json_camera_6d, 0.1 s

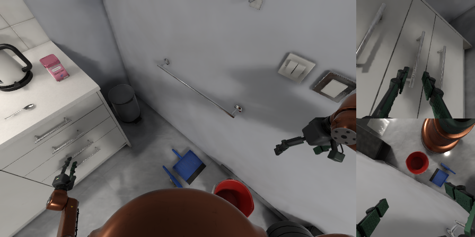R 444 127 634, -1 54 84, -100 2 -2, 138. L -687 284 1083, -21 -57 80, 30 74 60, 38. Camera 1119, 0 -54 -84
{"right": {"position": [0.444, 0.127, 0.634], "rotation": [0.023, 0.839, -0.544, -1.000, 0.017, -0.017], "gripper": 0.138}, "left": {"position": [-0.687, 0.284, 1.083], "rotation": [0.931, -0.364, -0.014, 0.298, 0.740, 0.603], "gripper": 0.038}}

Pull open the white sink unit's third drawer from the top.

{"right": {"position": [0.444, 0.127, 0.634], "rotation": [0.023, 0.839, -0.544, -1.000, 0.017, -0.017], "gripper": 0.138}, "left": {"position": [-0.694, 0.264, 1.112], "rotation": [0.930, -0.368, -0.010, 0.301, 0.743, 0.598], "gripper": 0.038}}
